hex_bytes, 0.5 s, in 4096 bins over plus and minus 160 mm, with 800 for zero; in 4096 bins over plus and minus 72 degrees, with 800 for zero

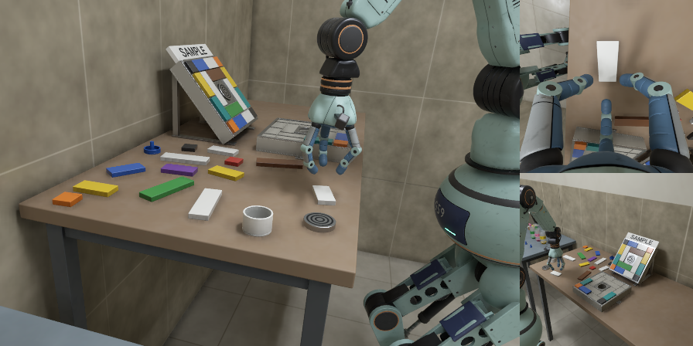R 156 263 762, 1 100 1, -87 1 49, 45, tips 0 -31 146, 27 15 147, -26 15 147. Base. Camera 328, 2 36 93, 100 -6 0

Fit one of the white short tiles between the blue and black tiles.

8207FB85E800800800AE8800800800800800800800800800800800800
